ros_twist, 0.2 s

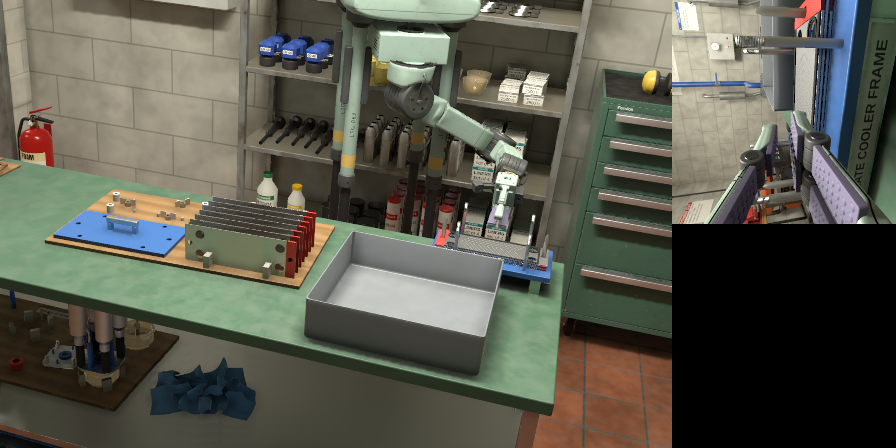R 723 133 106, 90 -40 -19, -17 8 -98, 12. Base. Camera 2414 -536 870, -90 14 -42, 13 99 7

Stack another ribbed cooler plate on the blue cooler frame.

twist: {linear: {x: -0.003, y: -0.030, z: 0.181}, angular: {x: -0.03, y: 0.26, z: 0.05}}
gripper: {position: 0.015}
cmd_vel: {linear: {x: 0.000, y: 0.000}, angular: {z: 0.00}}
